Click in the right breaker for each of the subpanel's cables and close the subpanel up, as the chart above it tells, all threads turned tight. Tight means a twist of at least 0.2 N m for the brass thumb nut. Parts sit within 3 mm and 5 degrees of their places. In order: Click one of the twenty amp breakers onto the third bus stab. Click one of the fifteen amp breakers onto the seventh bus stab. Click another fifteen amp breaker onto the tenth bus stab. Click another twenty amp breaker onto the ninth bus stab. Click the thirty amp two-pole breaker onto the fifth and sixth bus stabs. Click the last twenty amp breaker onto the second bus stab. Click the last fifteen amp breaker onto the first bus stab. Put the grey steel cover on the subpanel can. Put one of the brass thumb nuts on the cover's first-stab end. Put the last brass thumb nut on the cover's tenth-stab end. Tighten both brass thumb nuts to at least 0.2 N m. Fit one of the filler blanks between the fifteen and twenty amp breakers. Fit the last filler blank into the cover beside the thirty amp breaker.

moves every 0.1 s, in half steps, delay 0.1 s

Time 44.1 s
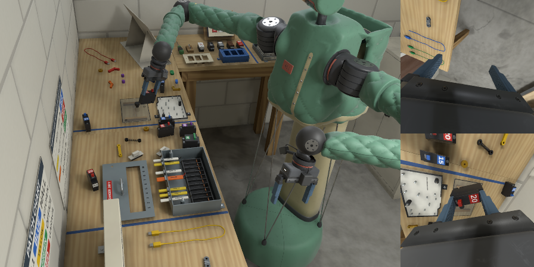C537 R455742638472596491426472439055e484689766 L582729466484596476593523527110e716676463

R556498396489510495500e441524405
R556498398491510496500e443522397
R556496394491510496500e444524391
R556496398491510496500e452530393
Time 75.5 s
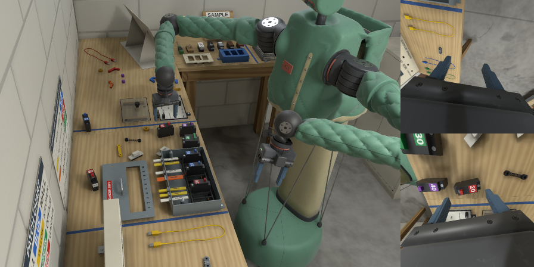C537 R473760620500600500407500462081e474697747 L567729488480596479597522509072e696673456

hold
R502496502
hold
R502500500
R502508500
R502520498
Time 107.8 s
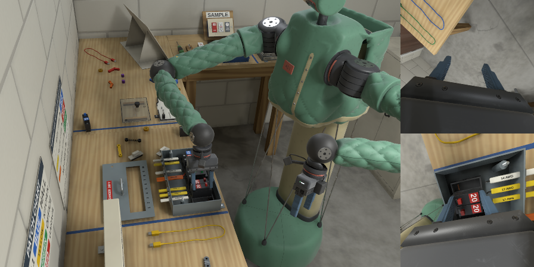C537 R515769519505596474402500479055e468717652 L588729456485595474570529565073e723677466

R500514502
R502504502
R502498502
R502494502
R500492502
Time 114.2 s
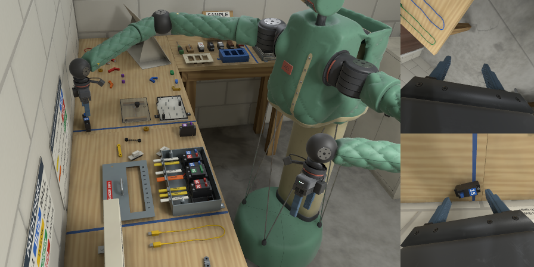C537 R380760630500600500539500408080e464685725 L588729456485595474570529565073e724678466

hold
R502498500
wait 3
R500504502
R498514502
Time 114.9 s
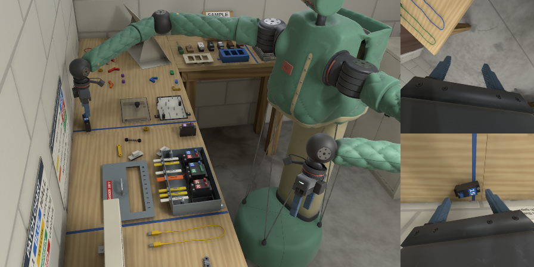C537 R380760630500600500539500408080e464685724 L588729456485595474570529565073e724678466

R496526501498500500500
R495536503498500500495
R497538503
R498534502
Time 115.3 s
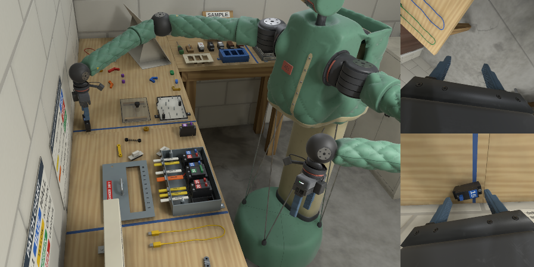C537 R379767630500600500539500408075e464687723 L588729456485595474570529565073e724678466

R502526500
R502516500
R502504500
hold
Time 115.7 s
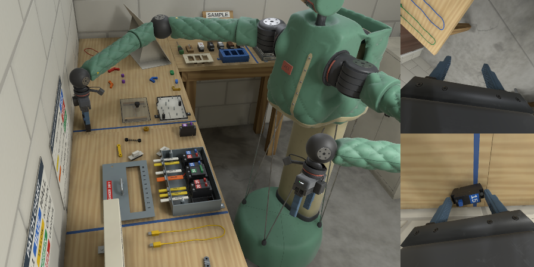C537 R379772630500600500539500408075e463690722 L588729456485595474570529565073e724678466

R502498500500500502472
hold
R502498502500500500500
hold
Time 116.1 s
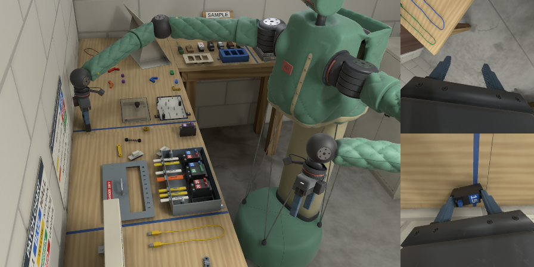C537 R379772630500600500539500408055e463690722 L588729456485595474570529565073e724678466

hold
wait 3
R502488502
R502476502
R504452501500504502500
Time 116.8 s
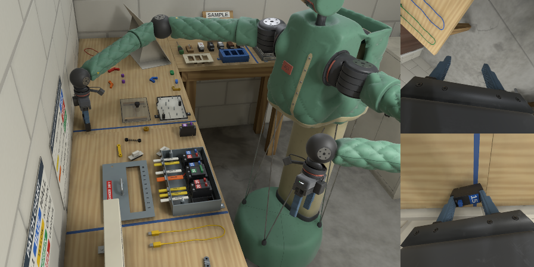C537 R379771630500600500539500408055e463690722 L588729456485595474570529565073e724678466

R506434499499508504500e498474498
R513418495496512509500
R523412491495516515500
R536422485491520523500
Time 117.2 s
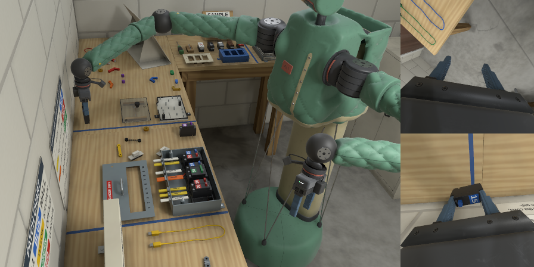C537 R381758629495600498533500406055e464684726 L588729456485595474570529565073e724678466

R548432480488522526500
R559448474486522528500
R568460470486522526500
R584472465485522519500
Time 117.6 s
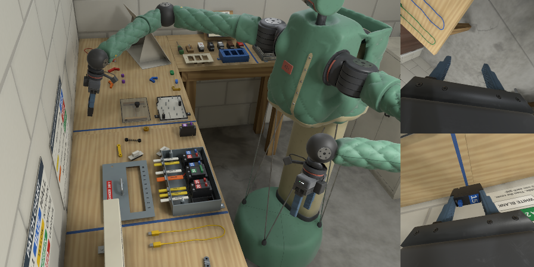C537 R391745624475597492518497402055e468680737 L588728457485595474570529565073e724678466

R590480463485522511500e505498513
R601486461485524505500e502498502
R605490460486526499500e495500493
R607496460487526493500
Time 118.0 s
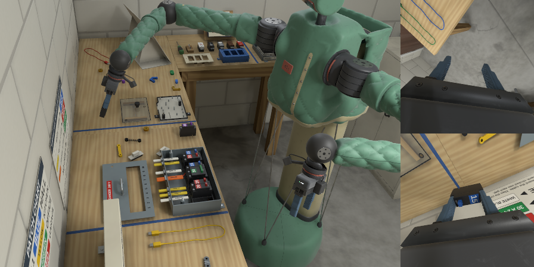C537 R413742615466593487499486401055e470679743 L588729456485595474570529565073e723678466

R610498459488526491500
R608498457488526489500
R606498456488526489500
R603498453488524489500e484506462
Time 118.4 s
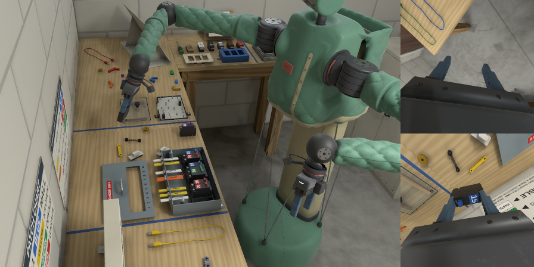C537 R435742606470594485479479405055e469681739 L588729456485595474570529565073e723678466

R601498451488524491500e483504457
R598496446488526491500e480506444
R599498440488526489500e477510436
R594498437488526489500e477512429
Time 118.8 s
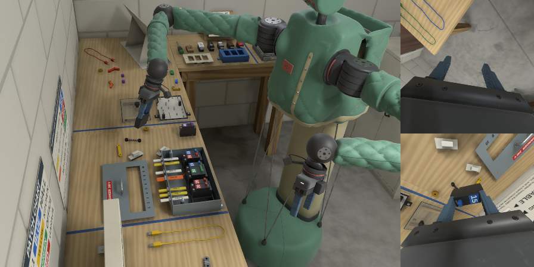C537 R453742596472595483463473411055e467681733 L588729456485595474570529565073e723677466

R593496433488526489500
R587498429488526489500
R584498425488526489500
R579498419488526489500
